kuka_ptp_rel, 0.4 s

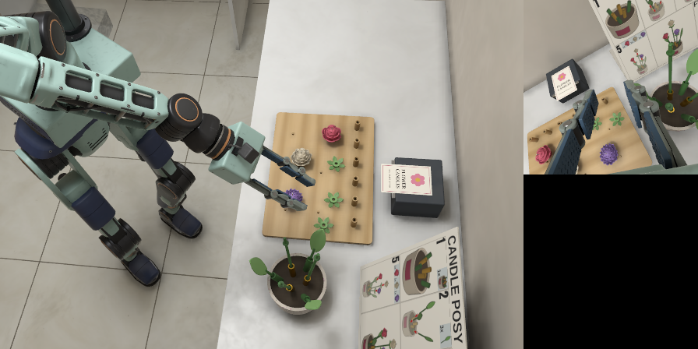R joints 48 44 63 121 46 -19 104, 634 100 254, 70 30 -65, 31 -95 -10, 42. Torso joints 420. Camera 916 -268 1162, -35 34 -87, 78 62 -7

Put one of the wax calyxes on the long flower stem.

PTP_REL {A1 -6.91, A2 12.89, A3 -2.38, A4 -1.45, A5 -11.98, A6 -4.86, A7 -4.41}
